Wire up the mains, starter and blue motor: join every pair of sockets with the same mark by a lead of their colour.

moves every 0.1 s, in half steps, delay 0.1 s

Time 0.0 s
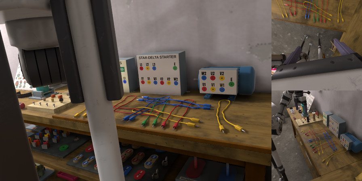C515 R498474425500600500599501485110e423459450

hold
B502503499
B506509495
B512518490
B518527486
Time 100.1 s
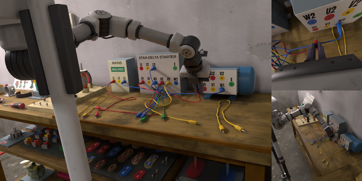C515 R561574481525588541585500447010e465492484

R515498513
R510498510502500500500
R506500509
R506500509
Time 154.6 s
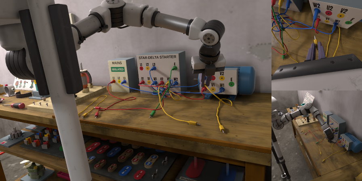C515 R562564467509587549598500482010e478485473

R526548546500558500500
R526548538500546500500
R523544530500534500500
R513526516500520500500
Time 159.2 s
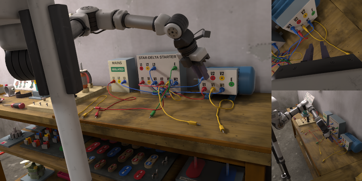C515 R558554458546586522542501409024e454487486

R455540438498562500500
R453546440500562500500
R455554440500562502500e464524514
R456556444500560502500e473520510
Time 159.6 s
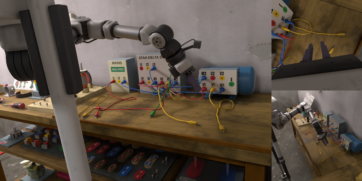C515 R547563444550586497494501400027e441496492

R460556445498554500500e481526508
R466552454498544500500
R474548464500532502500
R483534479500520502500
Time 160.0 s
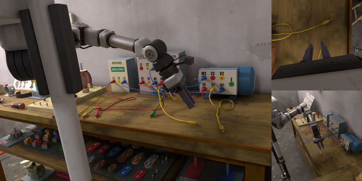C515 R540574435546587481463500407027e439501493

R492516489500510500500
hold
hold
hold
R502512498500504500500
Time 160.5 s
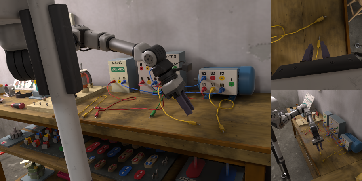C515 R539576433546587479458500409027e439502493

R501526496500510500500
R501534494500510500500
R501534496500506500500
R502528498
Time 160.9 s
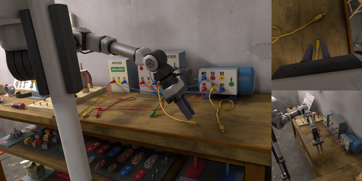C515 R539582432545586477453500412027e440506494

R500524500500502500500
R498518500
R500512500
R500506500
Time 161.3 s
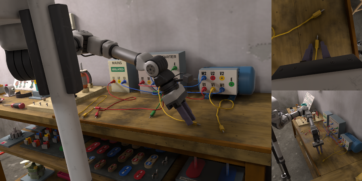C515 R539585432544586476453500412027e441508494

hold
hold
R500502500500500500474
hold
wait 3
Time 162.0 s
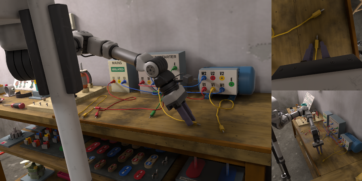C515 R539586432544586476452500412017e441508494

hold
R500492502500496500500
R500478502500490500500
R500464500500484500500
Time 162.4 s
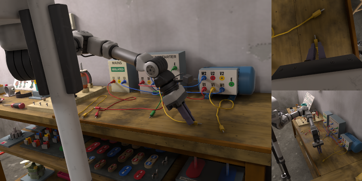C515 R539585432545586477454500411010e440507494

R502458500500476500500
R502460500500472500500
R502466500500470500500
R500476500500478500500
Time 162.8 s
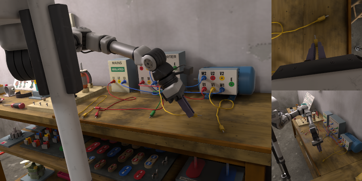C515 R539577432548586485470500405010e441503493

R500486500500488500500
hold
hold
hold
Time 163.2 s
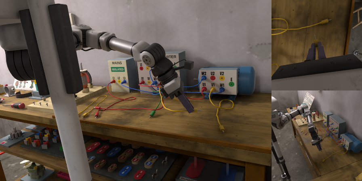C515 R539575432549587489478500403010e441502493

R513476512500488500500
R526450527500472500500
R542434545500458500500
R552434555500448500500
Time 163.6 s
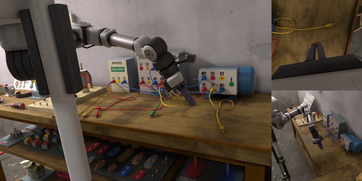C515 R544567437550587497494500400010e443498492

R564440564500442500500
R570446571500438500500
R573454577502436498500
R573462577502434498500
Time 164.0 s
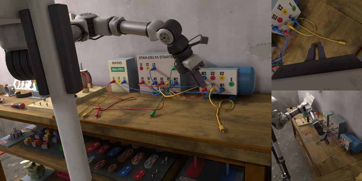C515 R556556449547587515531500405010e451492489

R573478575502434500500
R567494570500436500500e579506465
R555518560502442500500e571520469
R543538550502450500500
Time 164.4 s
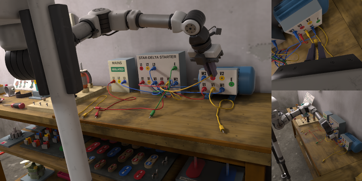C515 R570553464536587535570500428010e466490482

R527550533502464500500
R514548520502476500500
R506532509500488500500
R503512504500496500500
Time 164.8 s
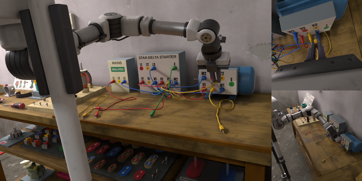C515 R575562470527586543585500447010e476496478

hold
hold
R511496504
R520494508502502500500
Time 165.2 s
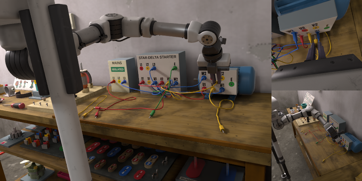C515 R576562471526586543585500448010e477497477

R523494512
R517496513502500498500
R510498510
R506500509
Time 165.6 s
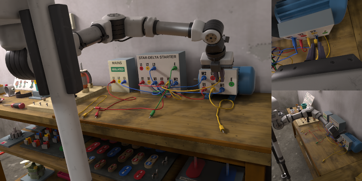C515 R580561473527586544585500447010e479497476

R504500509
R504500509
R506500509
R506500511
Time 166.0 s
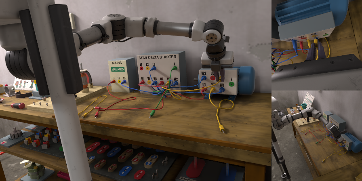C515 R581561475527586544585500447010e480497476

hold
hold
hold
R506500507
R509500513
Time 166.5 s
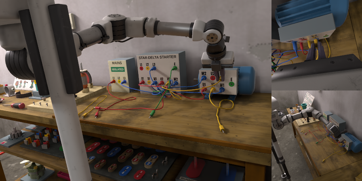C515 R581561476527586544585500447010e480498476

R509500516502500500500
R512502520504500497500
R515502523
R513502524
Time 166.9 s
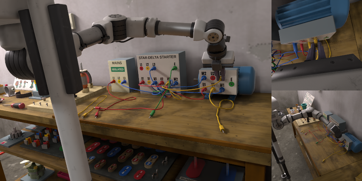C515 R582561477527586544585500448010e480498475

R515504525
R513504524505502495500
R509502516
R504502507503502495500
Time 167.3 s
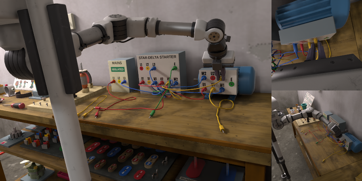C515 R582561477526586543585501448010e481498475

R504500507504502497500
R504500507
hold
hold
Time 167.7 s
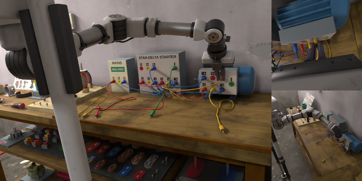C515 R582561477526586543585500448010e480498476

R504500507502500498514
hold
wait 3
R502502500502502500500
R493490493502496500500
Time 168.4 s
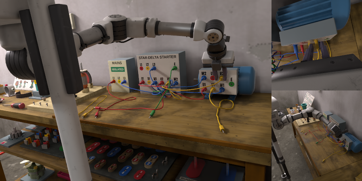C515 R583561478527586544585500448024e480498476

R479472486500484500500
R452460483500470500500
R420460486500460500500
R395470495500454500500
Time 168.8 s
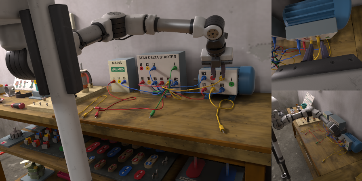C515 R578557476523586547590500457024e479495475

R385482505498454500500
R380496512498458500500
R379504519498460500500
R378508521498460502500e429490531
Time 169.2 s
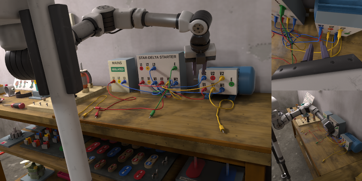C515 R553553477506586551599499489024e465487482

R380510523498462502500e428496529
R382514524500464502500e424498528
R381518526500466500500
R383518528498466500500
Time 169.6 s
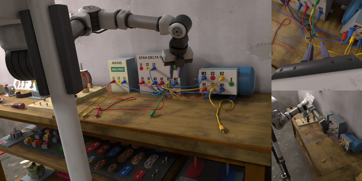C515 R532554481494586551599500512024e454487486

R383520528498466500500
R385520528498466502500
R385522528500468502500
R385522528500468500500
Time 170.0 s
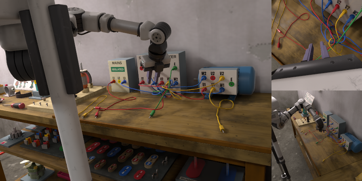C515 R508558487483586548594500535024e436486490

R385524526500468500500
R387524525498466500500
R387526525498466500500e409510492
R387528525500468500500e408514488
